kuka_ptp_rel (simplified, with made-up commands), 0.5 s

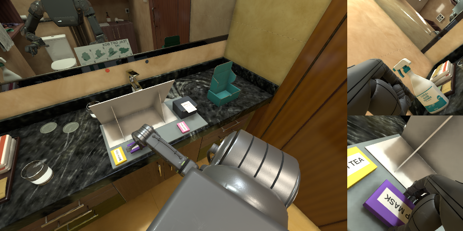R joints 5 14 1 96 2 -65 19, 514 -308 36, 1 0 -100, 95 -31 1, 50, tips 13 10 104, 17 72 105, 3 72 105, -11 72 103, -23 69 92. L joints -11 52 -29 128 -46 -48 87, 466 241 180, 70 2 -71, -71 -3 -70, 0, tips 18 -36 68, 15 -37 103, 5 -37 63, -8 -34 56, -19 -33 50. Torso joints 840. Base. Head -53 45. Camera 102 -65 693, 43 -56 -71, -80 -60 0

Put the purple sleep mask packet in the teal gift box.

R: PTP_REL {A1 -8.58, A2 1.54, A3 3.83, A4 19.44, A5 -2.06, A6 1.32, A7 1.27}
R: GRIP(35.7)
